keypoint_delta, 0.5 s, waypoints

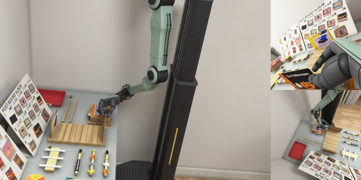R -55 967 1527, 2 34 -94, -100 -4 -3, 1, tips 20 42 149, 21 71 150, 8 53 90, -13 49 80. Base. Camera 1071, 6 46 89, 99 -12 0

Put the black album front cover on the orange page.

R500506482496500500504500500t500500500i500500500m500500500r500500500 B500500500
